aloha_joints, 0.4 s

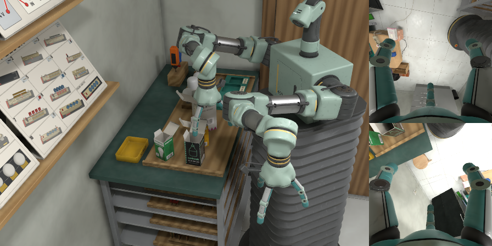R joints 109 10 -86 94 -111 118 135, 443 23 377, 0 0 -100, 0 100 0, 139, tips 0 -78 147, 67 39 148, -67 39 148. L joints 99 -11 75 101 30 132 129, 424 443 354, 0 0 -100, 0 -100 0, 142, tips 0 82 147, 71 -41 147, -71 -41 147. Torso joints 490. Base. Camera 933 1184 1241, -27 -78 -57, -93 37 -6
[1.721, -0.200, 1.306, 1.764, 0.518, 2.310, 2.255, 1.00, 0.000, 0.082, 0.147, 0.071, -0.041, 0.147, -0.071, -0.041, 0.147, 1.906, 0.179, -1.500, 1.635, -1.930, 2.060, 2.364, 0.98, 0.000, -0.078, 0.147, 0.067, 0.039, 0.148, -0.067, 0.039, 0.148, 0.490, 0.000, 0.000, 0.000]

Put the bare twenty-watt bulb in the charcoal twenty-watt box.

[1.721, -0.199, 1.306, 1.764, 0.519, 2.310, 2.255, 1.00, 0.000, 0.082, 0.147, 0.071, -0.041, 0.147, -0.071, -0.041, 0.147, 1.861, 0.525, -1.488, 2.021, -1.932, 2.044, 2.409, 0.75, 0.000, -0.061, 0.150, 0.046, 0.027, 0.152, -0.046, 0.027, 0.152, 0.490, 0.000, 0.000, 0.000]
